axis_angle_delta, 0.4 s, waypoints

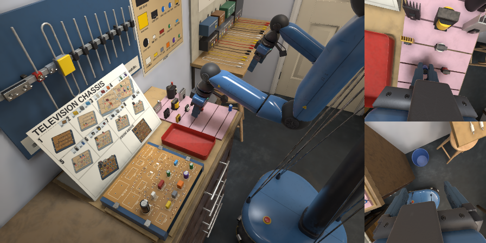R 456 -159 117, 30 0 -96, 0 -100 0, 94. L 517 255 50, 26 5 -96, 21 -98 0, 15. Base. Camera 64 842 707, 49 -53 -69, -76 -64 -4

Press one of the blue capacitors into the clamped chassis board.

right position: 0.0 0.0 -0.1
left position: -0.8 3.8 4.3; rotation: 0.56 0.36 -0.74 0.5; gripper: 0.0
base: 0.0 0.1 0.0
